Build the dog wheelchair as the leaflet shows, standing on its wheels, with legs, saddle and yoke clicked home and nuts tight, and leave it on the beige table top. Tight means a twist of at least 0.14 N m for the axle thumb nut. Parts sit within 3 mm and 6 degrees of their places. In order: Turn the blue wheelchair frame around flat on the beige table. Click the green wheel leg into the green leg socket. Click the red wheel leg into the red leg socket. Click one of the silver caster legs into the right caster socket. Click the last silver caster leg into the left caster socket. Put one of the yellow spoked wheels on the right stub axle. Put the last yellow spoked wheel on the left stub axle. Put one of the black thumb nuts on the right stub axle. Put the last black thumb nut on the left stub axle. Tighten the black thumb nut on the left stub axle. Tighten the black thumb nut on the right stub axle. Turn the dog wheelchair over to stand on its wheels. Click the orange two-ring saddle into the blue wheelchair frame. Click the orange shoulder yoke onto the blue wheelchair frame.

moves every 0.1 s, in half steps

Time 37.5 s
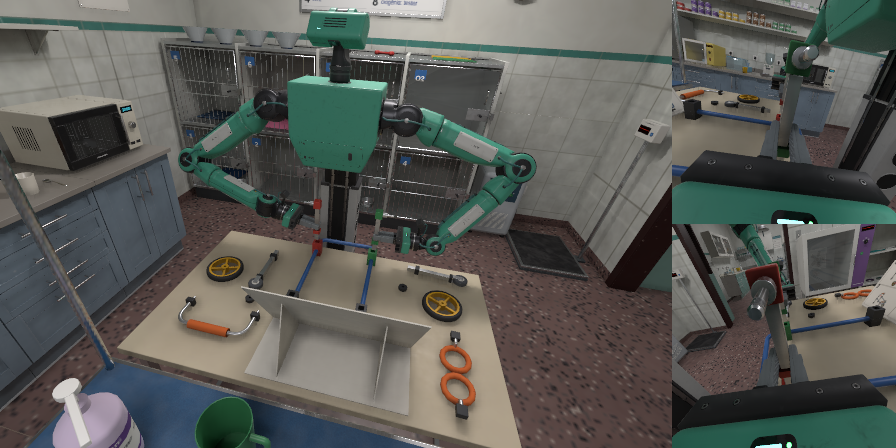C531 R494653502595522480479501402015e361615555 L542654490402500521521499598015e656586498

Re501502496
hold
L499498502
hold
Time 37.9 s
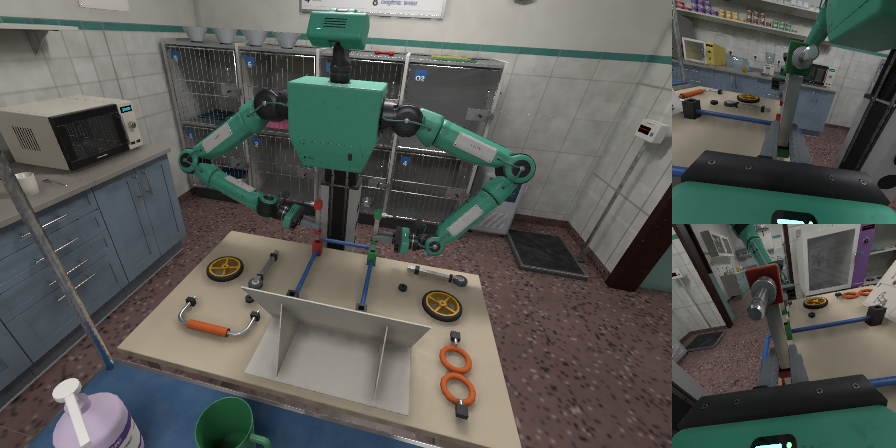C531 R494653502595523480479501402015e361616554 L542654490402500521521499598015e656586498

hold
R499502502 L499502502
R499506502 L499504502
R499506502500500497500 L500506503
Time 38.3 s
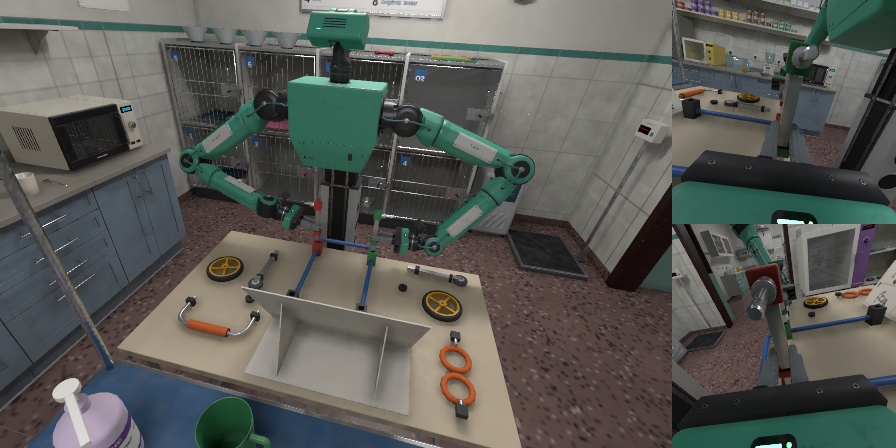C531 R494654502595522480479501402015e362616555 L541655490402500521521499598015e656587498

R499506502 L500506503501502498500
R499508502 L499506502
R499508502 L499506502
R500508503 L499508502
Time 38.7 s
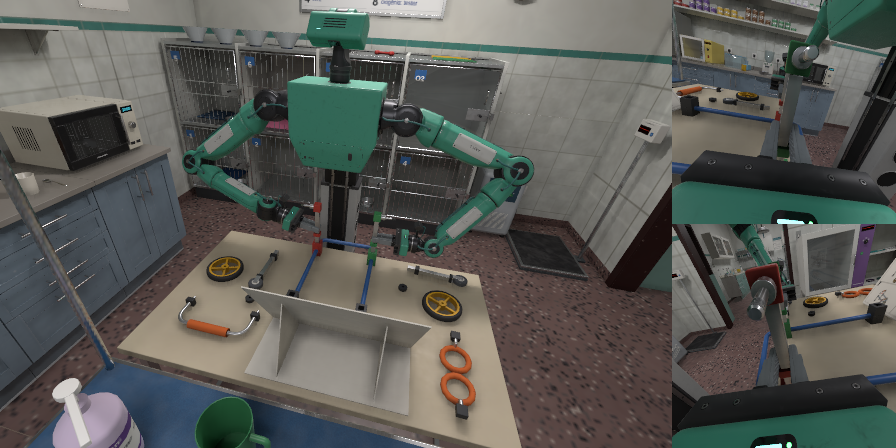C531 R494656502595522480479501402015e363618557 L542657490402500522522499598015e655588498

R500508503 L500510503
R500510503 L500510503
R499510502 L499512502
R499508502 L499508502
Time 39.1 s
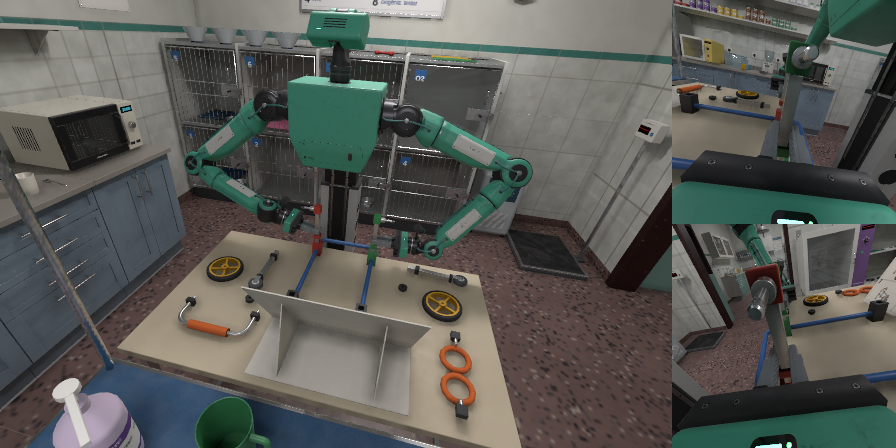C531 R494658502596521480479501402015e364619559 L542659490402500522522498598015e655590498

R499508502 L499508502
R499510502 L499508502
R499510502 L499508502
R500510503e501500496 L499508502
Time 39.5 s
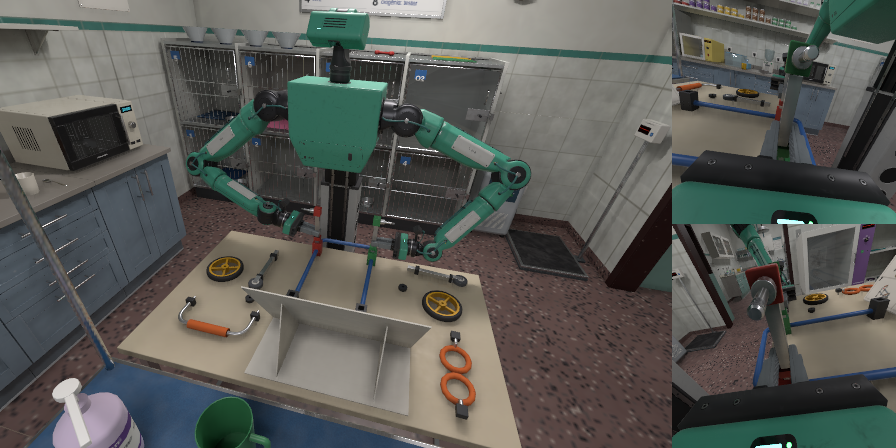C531 R494660502596521480479501402015e365621560 L542661490402500522522498598015e654591498

R500508503e500500493 L499508502
R499508502e503504500 L499510502
R499508502e505506504 L499510502
R499508502e505506504 L499508502
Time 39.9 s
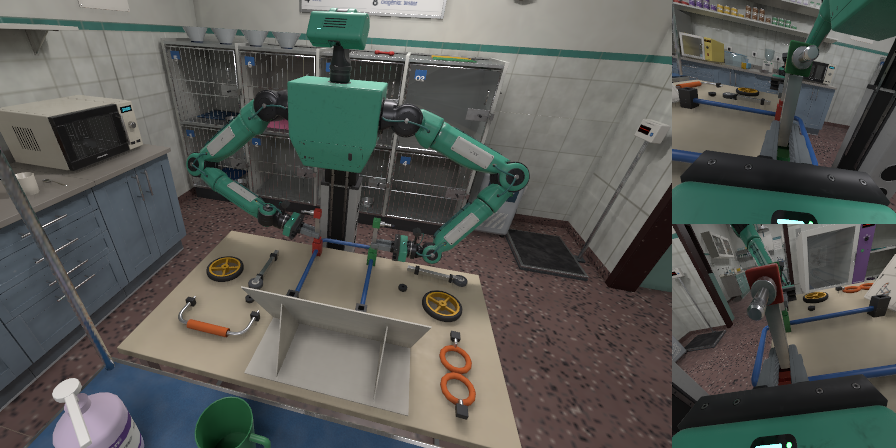C531 R494662502596521480479501402015e366621559 L542663490402500522522499598015e653593498

R499508502e505504504 L499508502
R499508502e503504502
Re502502501
hold
R499506502
hold
R499502502 L499504502
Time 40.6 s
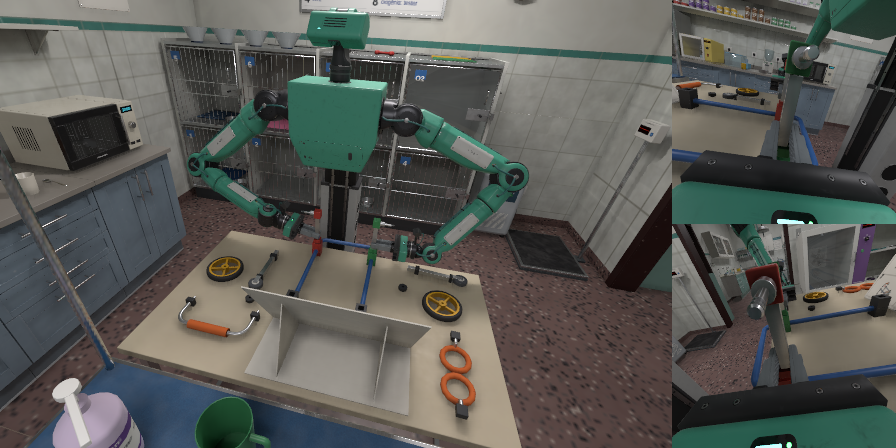C531 R494662502596521480479501402015e366621560 L542663491402500522522499598015e653593497

R499500502500500500532 L499500502500500500532
hold
hold
hold
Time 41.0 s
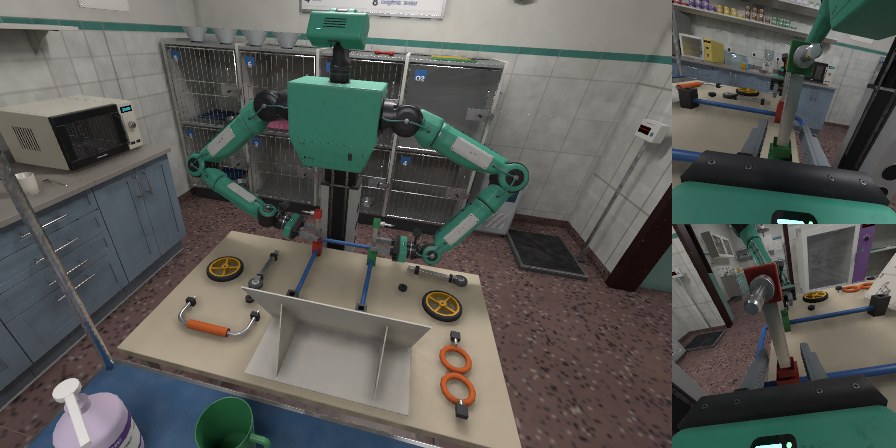C531 R494663501596521480479501402047e366621560 L541664490402500522522499598047e653594498

R496496505 L503498502
R477492508 L525498496
R453490510 L544498491501500498500
R438492506501500508500 L549498491506500495500
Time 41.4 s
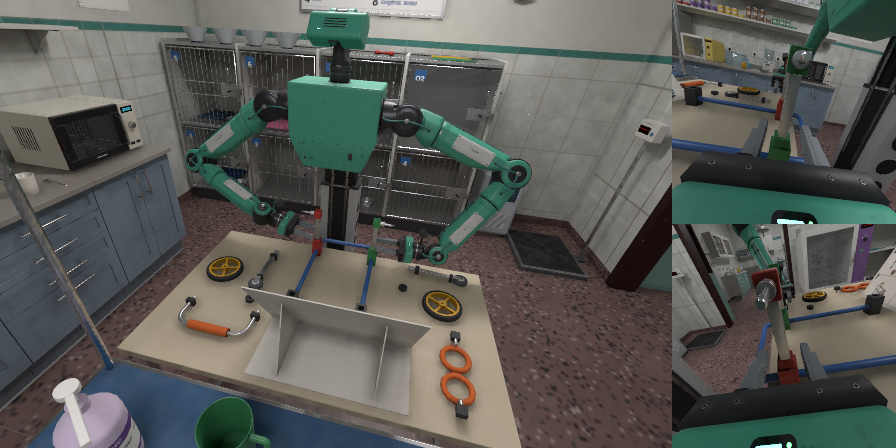C531 R487661503595522480479501402047e364618563 L548663489402500522522498598047e654591498

R430494498502500517500 L543500492514500491500
R417504474505502526500 L534500491522498484500
R409514455509502532500 L527500490528496479500
R414516448513504532500 L522500491529494477500
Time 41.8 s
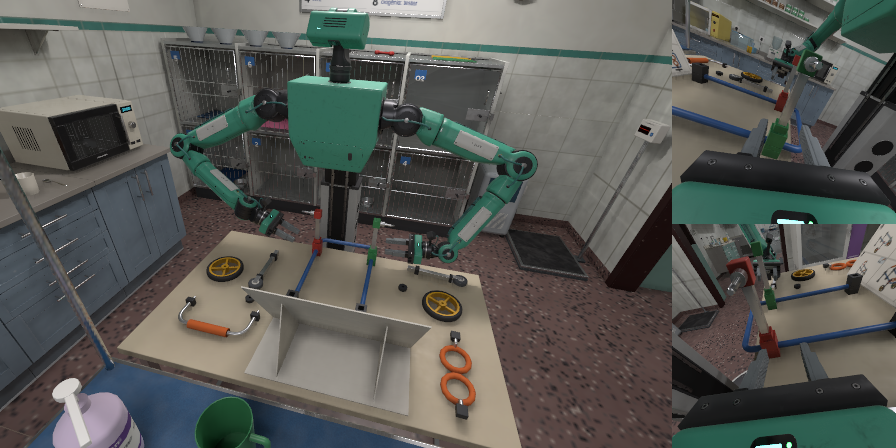C531 R470663496589542481478502403047e354603559 L555664487403509521518478596047e657583498

R428516456519506529504 L522498491529494477500
R445512469525510523500 L520498493529492477500
R457510481527516520500 L519498492529490477500
R466508489528520519497 L519498492529490477500
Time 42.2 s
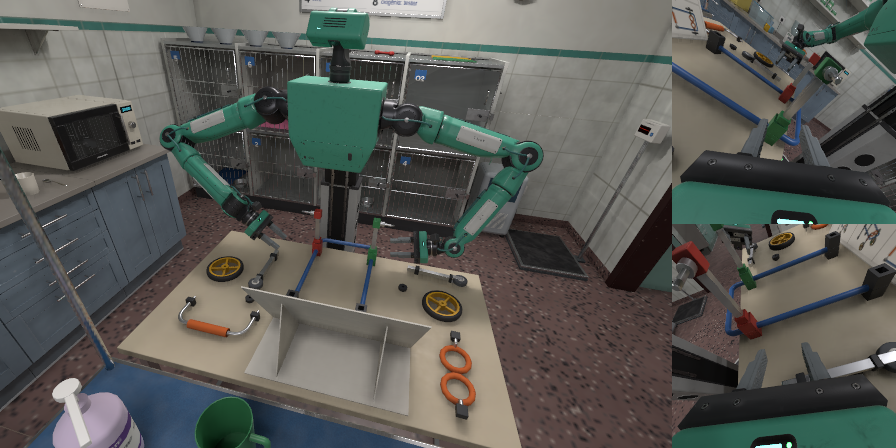C531 R458666489578560483468514406050e350593552 L559664484404521518507455589047e659576499

R472506494530520517500 L516496492528488479500
R475504497529520514500 L516498492527486477500
R478504499528522516500 L516500492527486477500
R482502501527524517500 L516498492528486479500
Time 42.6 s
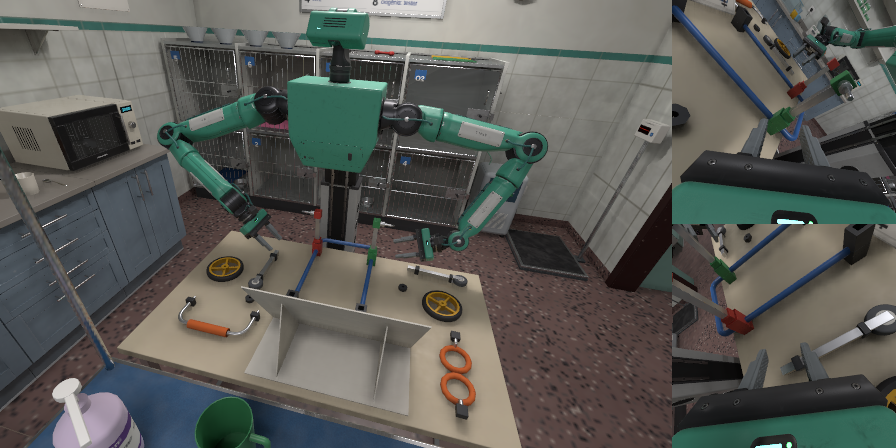C531 R453668488567573486451528417048e349591550 L563663482407534515489437577047e660569500

R485502504525524516500 L513498492528484479500
R488502503525524516505 L513500492527484480500
R490500503524526515500 L515502494527482480504
R492500501522526517497 L515500494527482480500
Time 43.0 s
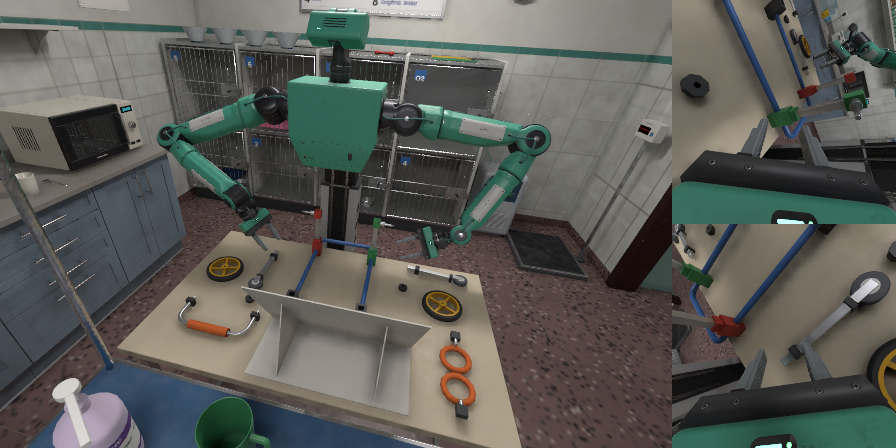C531 R451668489557582488436534432053e349592548 L566664481411543512473427562047e661564501

R492500504522526517500 L515500494527482480500
R492498501520528517500 L514502495527482480497
R494498498520528517500 L514502495526480482500
R496498495520530517500 L514502495526480482500
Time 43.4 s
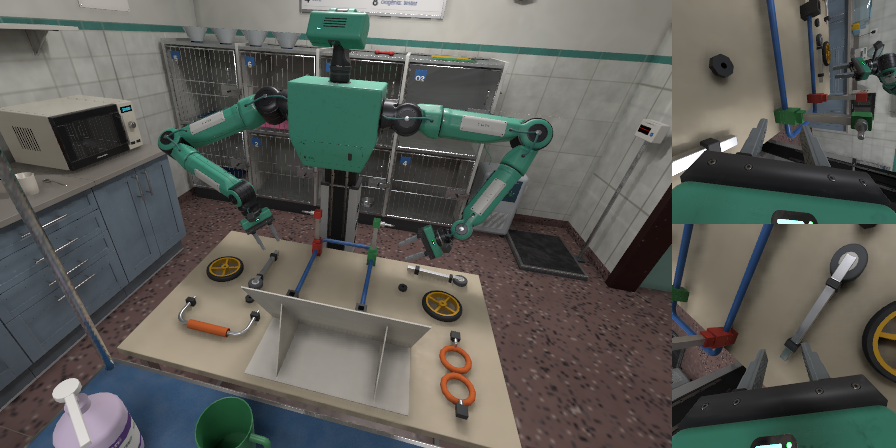C531 R449668488542591492417534455050e351595545 L569664479417555509452421538048e661559502

R496498492517530518500 L515502496526480482500
R494496491516530519500 L514502498526478482500
R496496489514530518500 L515502496526478482500
R498498489513530520500 L515502496526478482504
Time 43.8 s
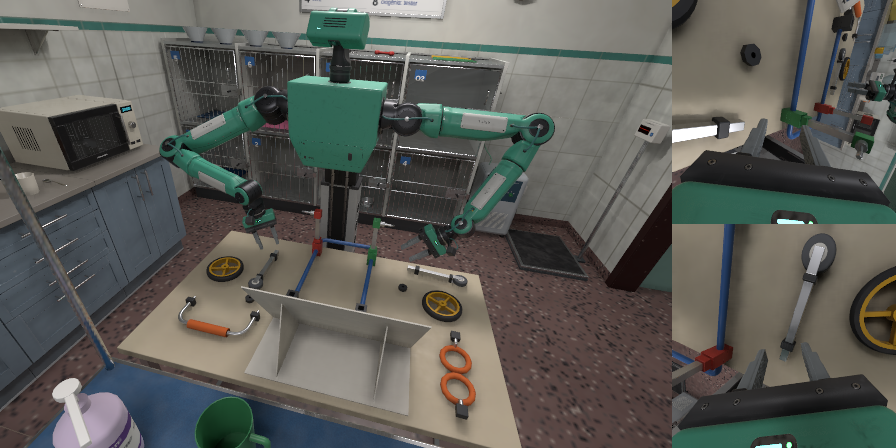C531 R448668485527596494406526479050e354600538 L573665478423564508437423514048e662556503

R500500487513530520500 L514502498526478482500
R498502486510532520500 L514504498524476481500
R498506486508532519500 L517502498523476482500
R498510489508532519500 L517502498525476483500
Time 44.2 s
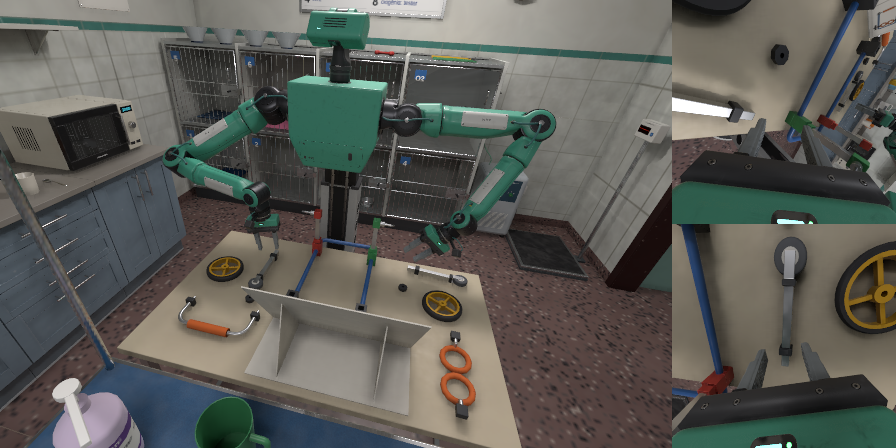C531 R448669482512599497401512504050e359606530 L576666477431572508428432489052e662553503

R498514489507530520500 L516502499525474483500
R498520493505526516500 L517500500523474482503
R497520498503522512500 L518500499522474481500e501492506
R496512502501512508500 L518500499522474481495
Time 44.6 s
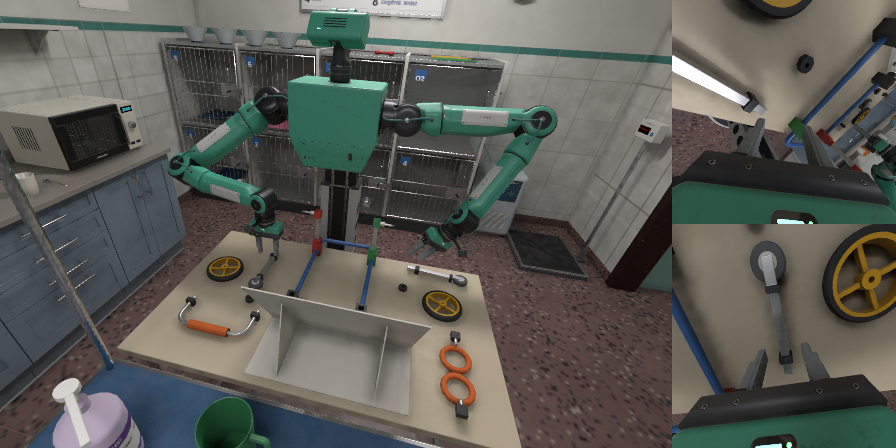C531 R448673480501600500403501522050e365612525 L580666476439579509424446464055e662550503

R499504502 L518498499523474482500
L522498501523472482500
L521498498520472483500
L521498498519472482500
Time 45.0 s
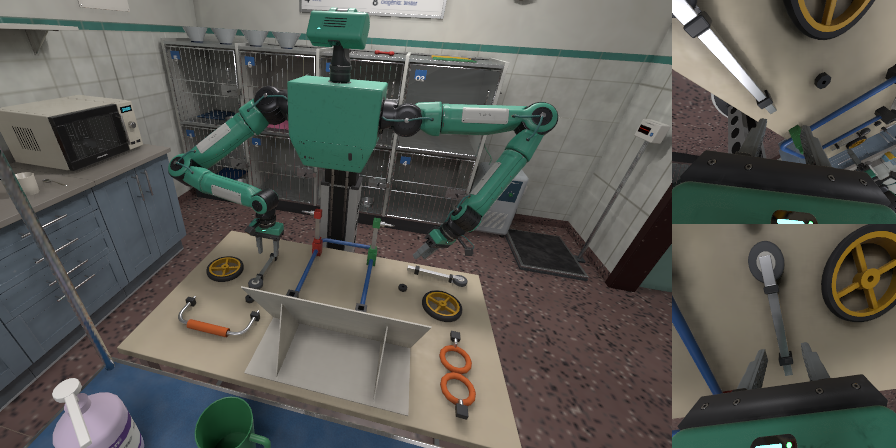C531 R448673480500600500403500522050e365613525 L584666475448585511428463441050e661548504

L522500501519472482500
L522500501517470480500
L521502498516470482500
L521504498516470482500
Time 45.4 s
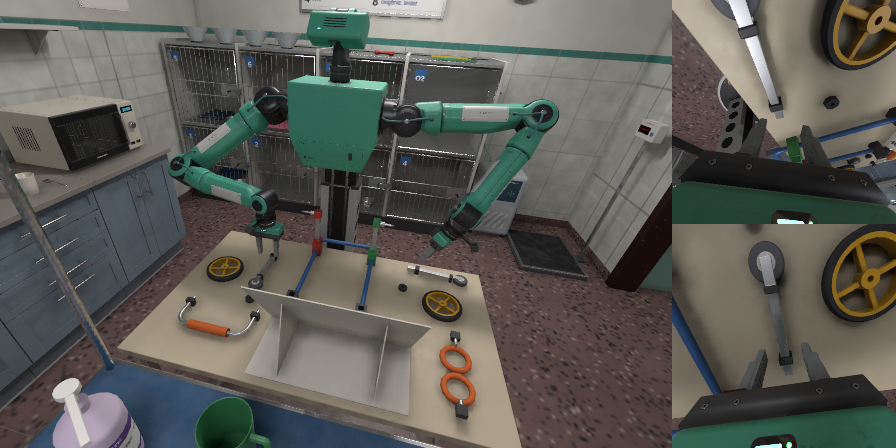C531 R448673480500600500403500522050e365613525 L589667475458590512439481423050e661546503

L520506500516470482500
L517510500513468482500
L514514501510468483500
L509518502510472487500
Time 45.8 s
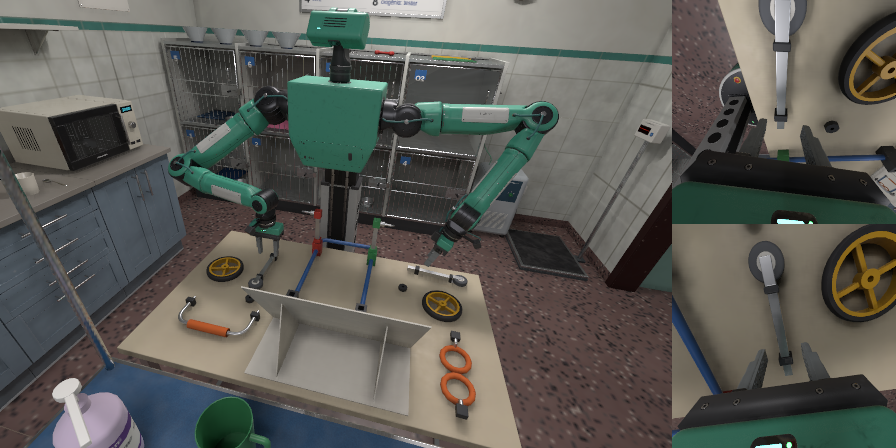C531 R448673480500600500403500522050e365613525 L593670474467593512457496410050e661547503

L504518501509476492500
L502512501
L500502503501496498500
hold
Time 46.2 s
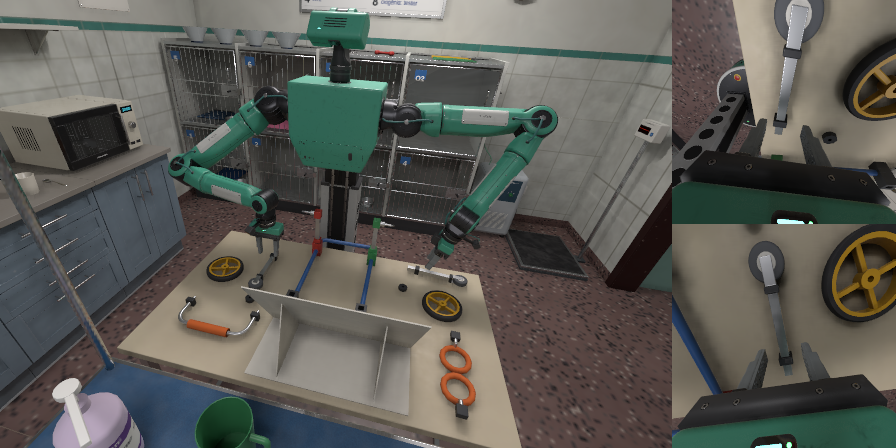C531 R448673480500600500403500522050e365613525 L593672474468594512465500406050e661550502

hold
R504514511 L493516510500498500500
R507530518501500498500 L489534514500494500500
R505540514 L492542511
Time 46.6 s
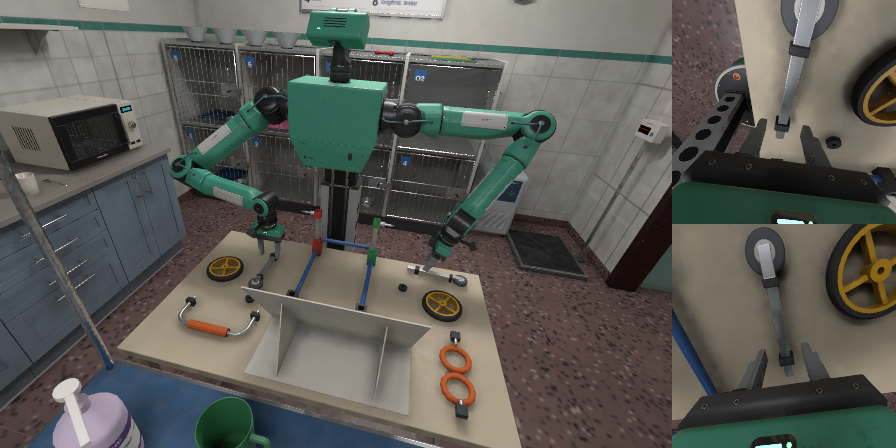C531 R449677482500600500403500522050e366614526 L592677476468594512467501406050e661554502

R501542506 L496540505
R500536503 L499536502500500500500
R497528500 L499528502
R499518502 L500518503
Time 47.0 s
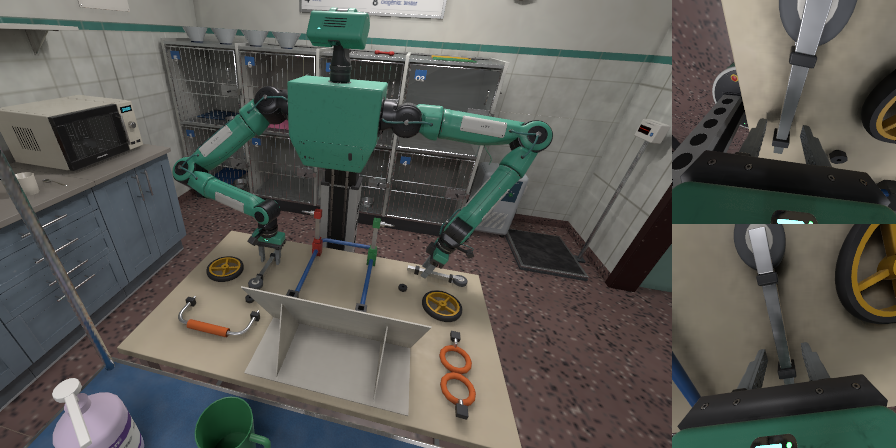C531 R449685482500600500403500522050e367616527 L592684476467594512467501406050e661561501

R499512502 L499510504
L499504502
hold
hold
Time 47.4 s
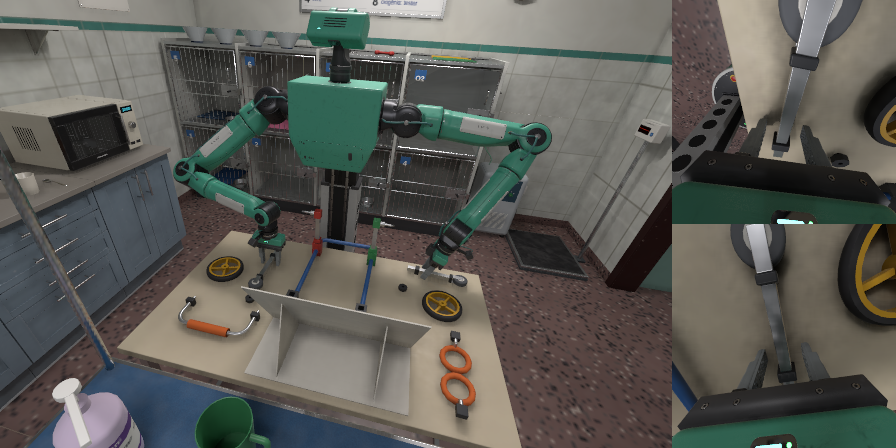C531 R449686482501600500403500522050e368617528 L592686476468594512467501405050e661563501

R499500502500500500460 L500498503500500500460
R499500502500500500460 L500498503500500500460
R500498503498500499462 L499498502500500500460
hold
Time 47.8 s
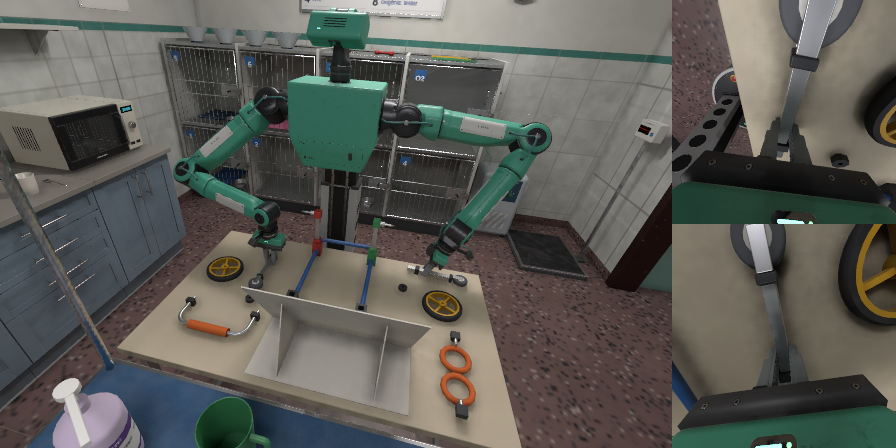C531 R449686482501600500403501522015e368617528 L592686476468594512467501405015e661563501

hold
hold
R499476502e494488488 L499474502
R499452502e490480487 L499450502
R500444500498494496500 L499440502496508502500
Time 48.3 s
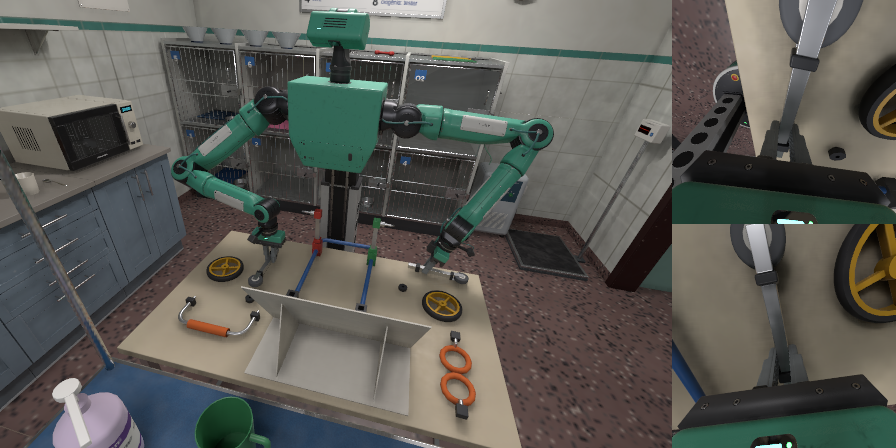C531 R449681482501600500403501522015e366615526 L592681476467594512467501405015e661558501

R501448498497488490500 L496444499494518505500
R500456490496482482500 L490452493491526508500
R502466481492478477500 L485458484489530512500
R501476476489476474500 L481466478489532514500
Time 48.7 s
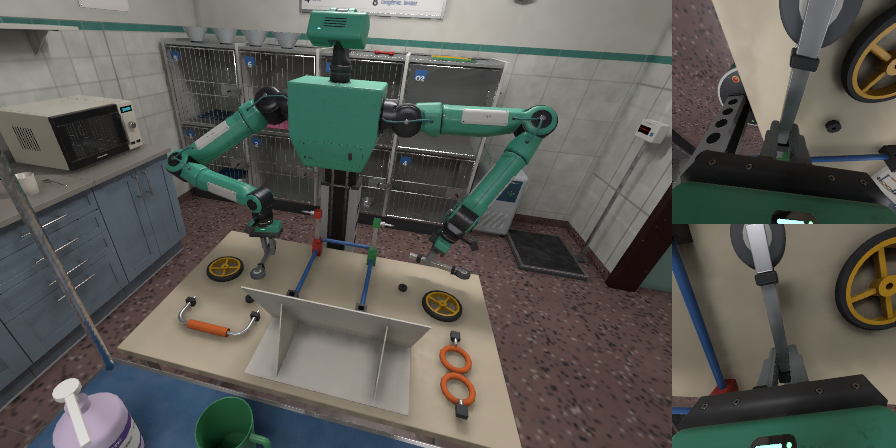C531 R449672480513599497401513510015e362609528 L590670474464592512452492413015e661550502

R500482473489476474500 L481474476488532513500
R501486471486476475500 L479478474486532515500
R501488468483478475500 L477482473485530516500
R501492468483478475500 L477484471484530515500
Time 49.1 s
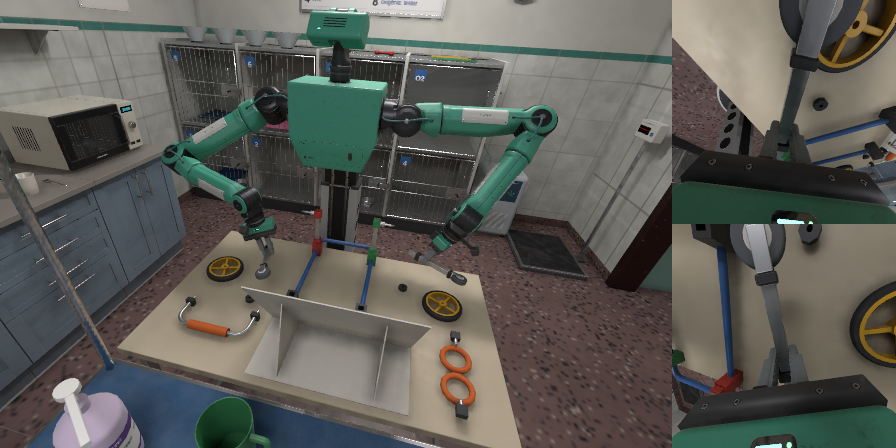C531 R450669473532595492405531490015e358604532 L586666468456589513434478428015e661551502

R501492468482478477500 L477486471484530515500
R501490468482478477500 L477488471484530515500
R501490471481478478500 L477488471482530514500
R501492471479478477500 L477488471481530516500
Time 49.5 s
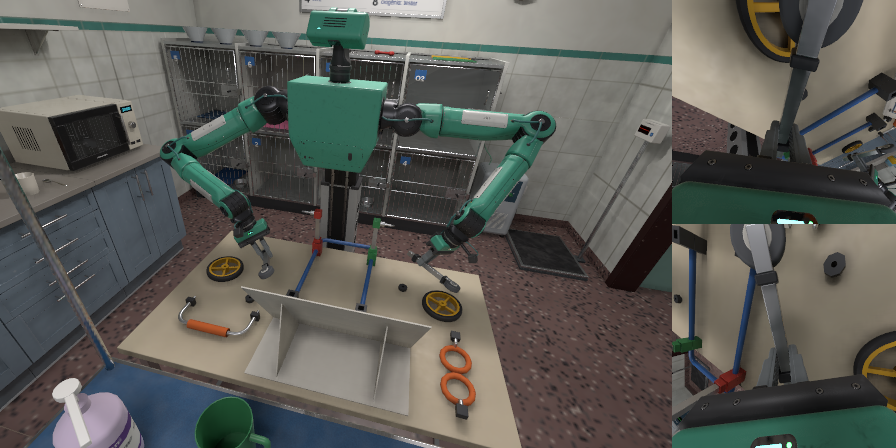C531 R451667466549586488415544470015e356602535 L581663461449585513423462448015e661555501

R501490471479478477500 L479490472481528516500
R501488471478480479500 L480492473481528516500
R504488471476482479500 L482492474479528514500
R503488472476482479500 L483490475479528514500
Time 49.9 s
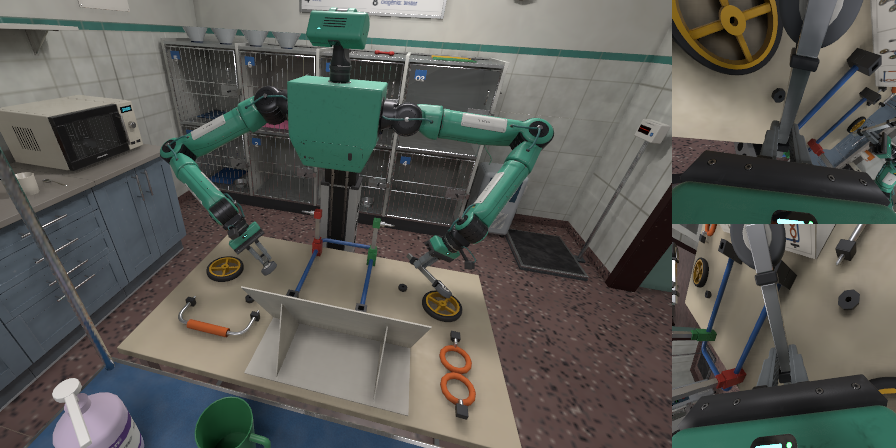C531 R451665460564575484429550450015e355602536 L577662455442581512420447472015e661560500

R503488472476482479500 L482490477479528514500
R503486472474482481500 L482492477478526516500
R505486474473482480500 L484492478478526516500
R503484472473484480500e512522501 L484490478478526516500
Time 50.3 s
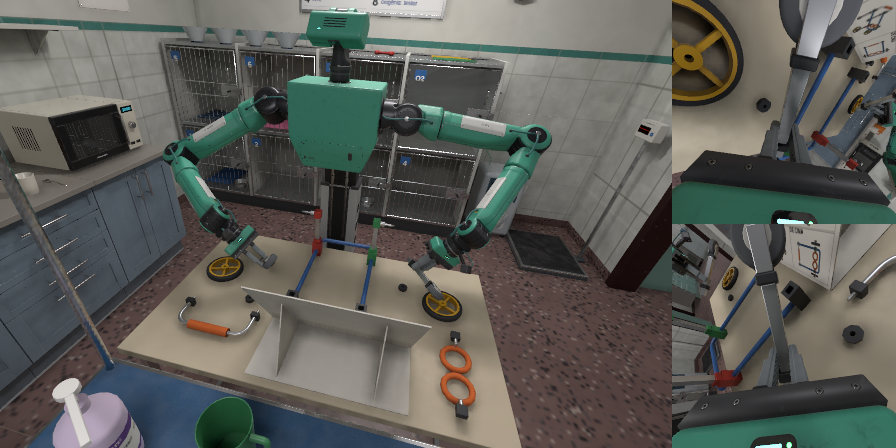C531 R452663453577561481445549432015e357605537 L573660449436575513424435497015e660565499

R502484474473484480500 L485490476476526515500
R500482473472484481500 L484490478476526515500
R502482474472486481500 L485490476476526515500
R500480473472488481500 L486488479476524515500
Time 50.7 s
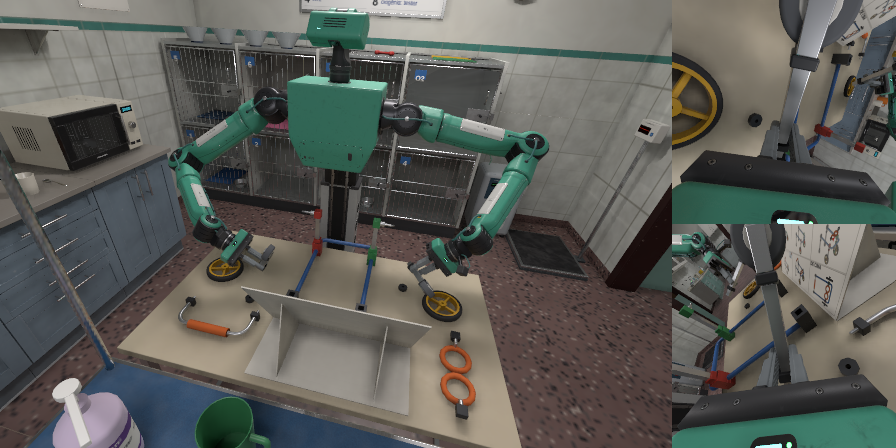C531 R453659447587545480460540418015e361612538 L570659444430570514434429523015e659570497

R501478471470488480500 L486488479476524515500
R501478471470490480500 L484488478475524517500
R504480471470492480500 L485488476474524515500
R507480470470492480500 L485486476474524515500
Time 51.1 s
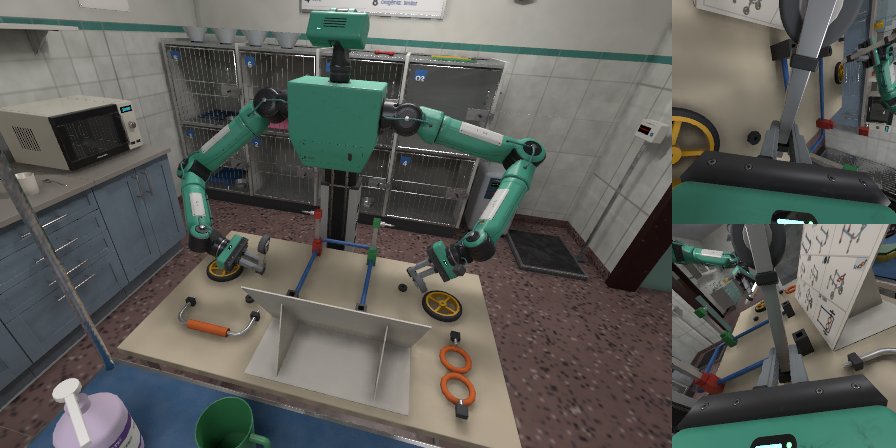C531 R453655440594526479472526408015e367620537 L567657439425564514448429547015e658575495

R510480473470492480500 L483486475475522517500
R516480475470494480500 L485486474475522517500
R524482478472496481500 L485484474474522515500
R530488483475498484500 L483480472474522515500
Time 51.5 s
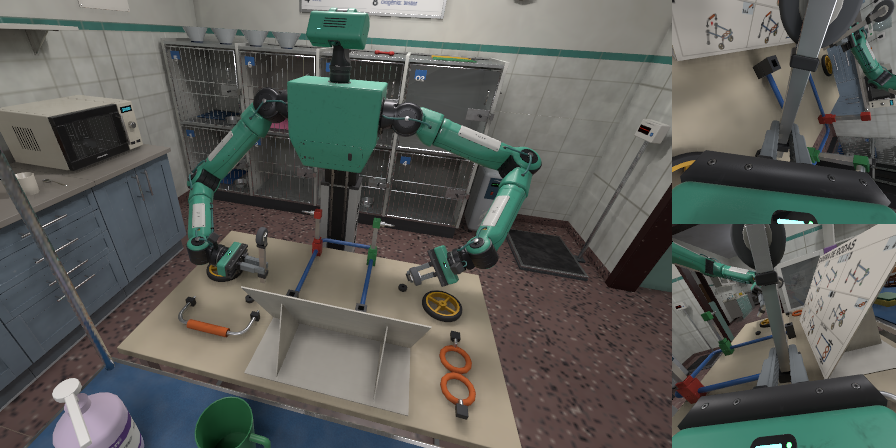C531 R457651434598507480479509403015e377629533 L564654433420558516467434568015e655582493

R531494488480500487500 L481480471474520515500
R519496494489500492500 L480480470472520517500
L480480470472520517500
L478480469471520516500
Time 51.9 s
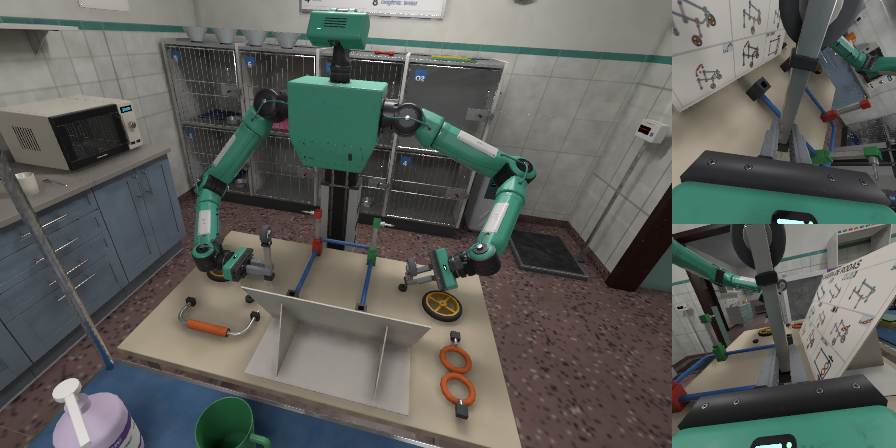C531 R461650432598499480480501402015e382633532 L560650426416551518486447584015e652589490

L475480469471518516500
L474480471472518517500
L473482473472518517500
L470482473470516517500
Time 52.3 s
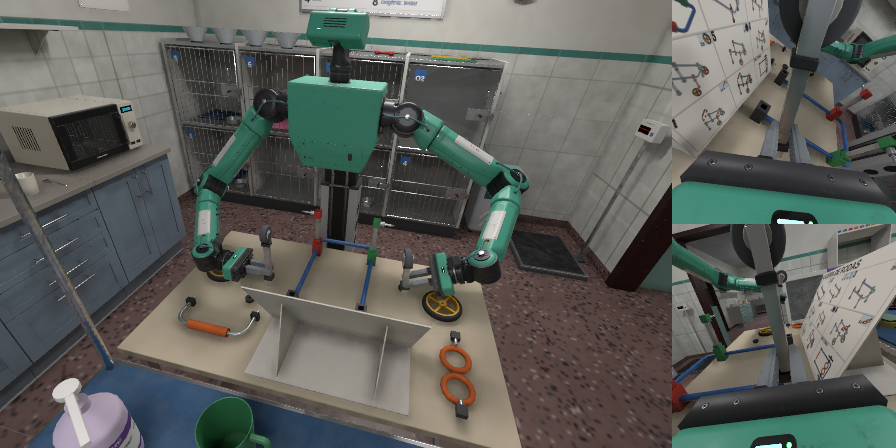C531 R461650432598499480480501402015e382633532 L555647419413545520502463593015e647597486

L466486475470516517500
L463490480470514517500
L459496485472514517500
L459502495475512514500
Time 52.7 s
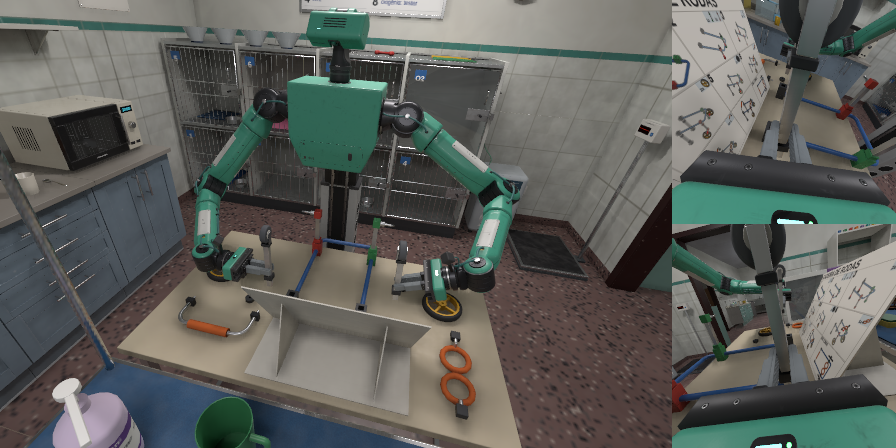C531 R461650432598499480480501402015e382633532 L547645414409537521518488598015e640605482

L464506501479508512500
L479504504487504508500
hold
hold
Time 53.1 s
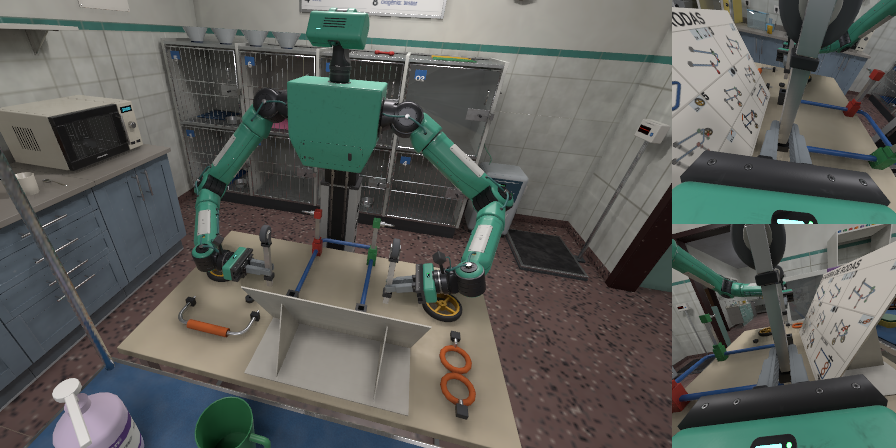C531 R461650432598499480480501402015e382633532 L542646413408534521522499598015e637609482

R525502496 L478504506
R549504491 L457512511
R561504488500502500500 L448516513
R560504490 L450516513e478516486
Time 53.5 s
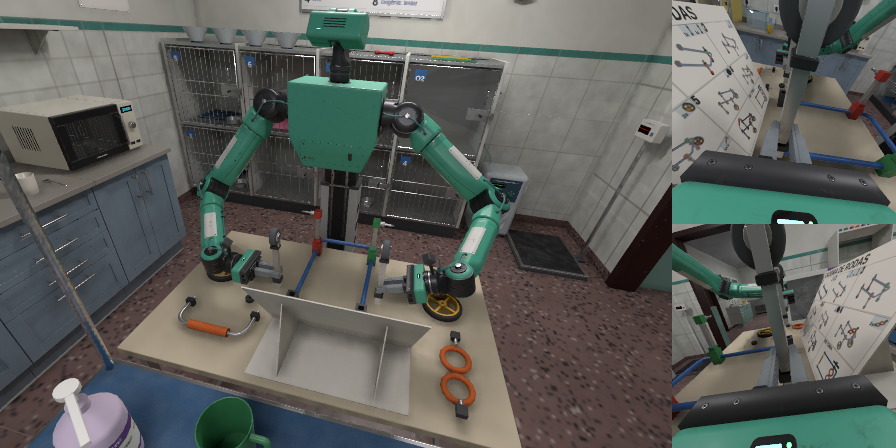C531 R470651430598499479479501402015e386635529 L535649415408534521522499598015e634612481

R550508493 L449516515
R535512496 L453516513
R517510498 L468520509
R504502501 L485522504
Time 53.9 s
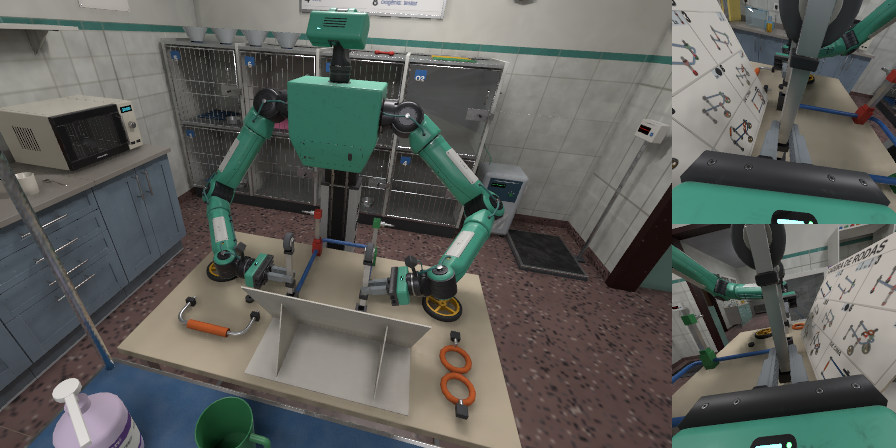C531 R478654429598499479479501402015e391638527 L526653417408534521522499598015e630616479

L495514504
hold
L500498503
L500498503500502500500
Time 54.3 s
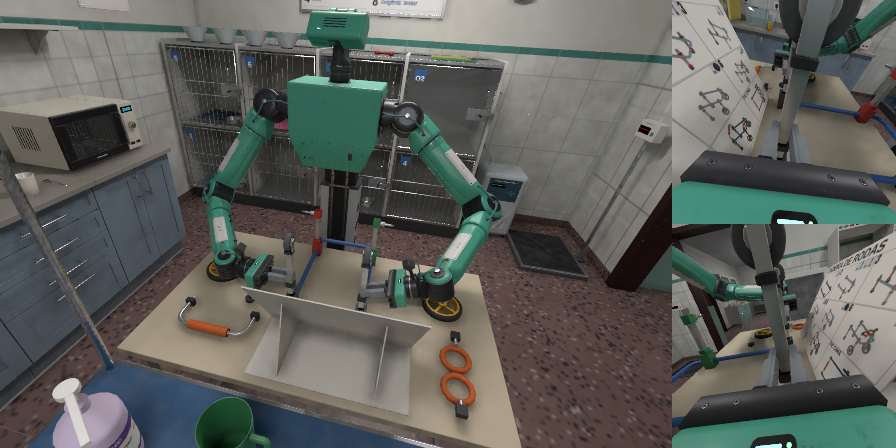C531 R478654429598499479479501402015e391638527 L525655417408534521522499598015e629617479

hold
hold
hold
R500500503 L499500502
R500504503 L500502503
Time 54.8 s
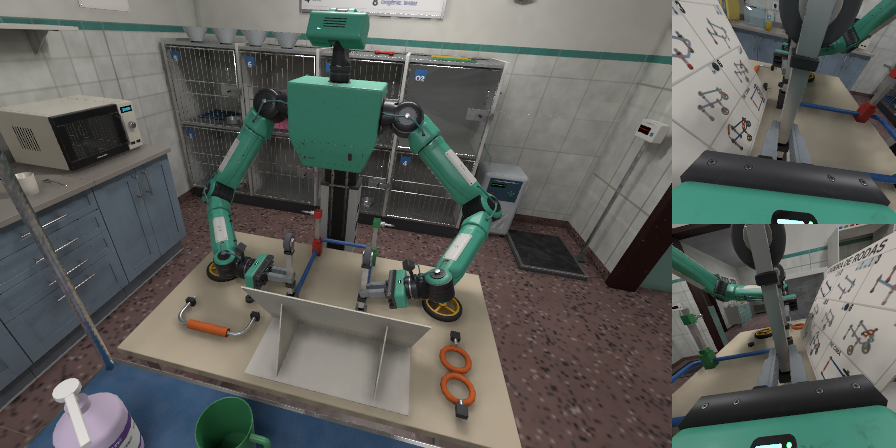C531 R478654429598499479479501402015e391638527 L525655417408534522523499597015e629617479

R502506501 L499504504497498500500
R500504500 L499506504
R499506502 L499506504
R499508504 L500508503
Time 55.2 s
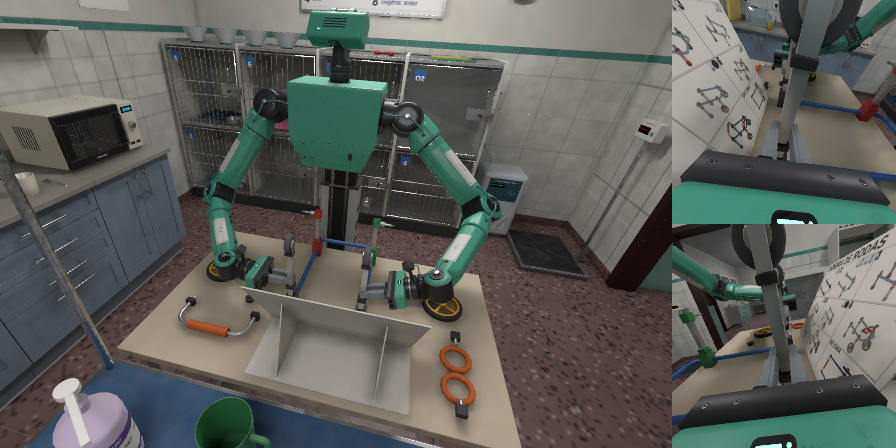C531 R478655428598499479479501402015e392638526 L525657417408534520522500598015e629617480

R499510504 L499508502
R498512503 L499508502
R498514503 L499508502
R498508503 L499508502
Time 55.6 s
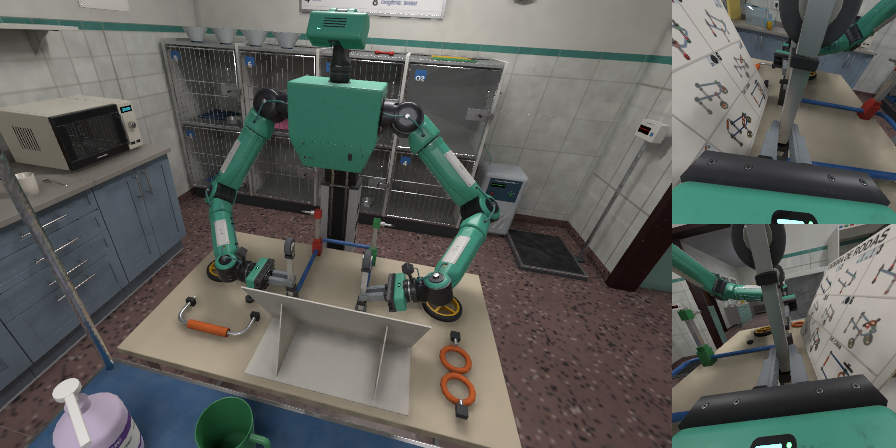C531 R478658429598499479479501402015e393639527 L525659417408534521522500598015e628618480

R498508503 L500508503
R498510503 L500508503
R499508502 L499508502
R498508503 L499508502
